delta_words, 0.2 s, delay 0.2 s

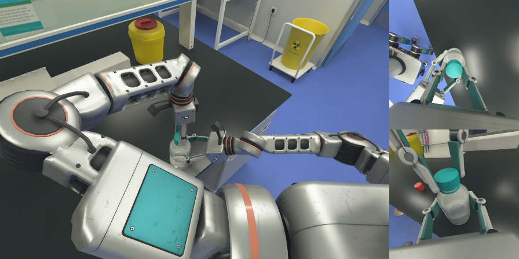R -4 673 455, -87 46 20, 23 0 97, 78. L -9 594 455, 0 100 0, -28 0 96, 44. Camera 769, 5 77 63, 100 -7 0

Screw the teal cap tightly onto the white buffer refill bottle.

R down 1 tipaway 0 close 9 L down 3 cw 59 close 10
